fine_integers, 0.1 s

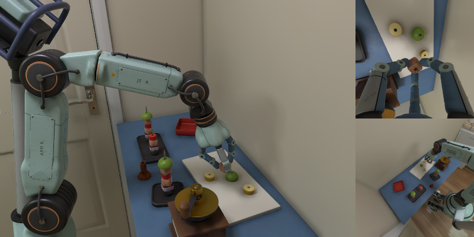R 431 -190 112, 30 -14 -95, 59 -75 30, 28, tips 0 -22 147, 19 11 146, -20 12 147. Base. Camera -15 -738 605, 43 79 -44, 86 -51 -5
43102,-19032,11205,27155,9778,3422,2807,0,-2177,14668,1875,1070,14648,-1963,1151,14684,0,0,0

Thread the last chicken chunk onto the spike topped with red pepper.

44295,-13586,13209,25899,12847,3762,1325,0,-1584,14457,1275,670,14348,-1263,651,14384,0,-5,0
